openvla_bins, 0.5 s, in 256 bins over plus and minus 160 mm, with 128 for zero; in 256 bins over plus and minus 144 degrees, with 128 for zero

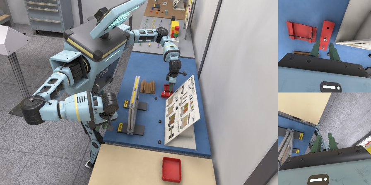R -194 178 1059, -32 64 70, -81 20 -55, 24. L 238 -32 1592, -6 77 63, -14 62 -77, 31. Base. Camera 1043, 6 -78 -63

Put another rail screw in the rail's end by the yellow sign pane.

128 128 128 128 128 128 56 128 139 135 128 128 128 71 128 128 128
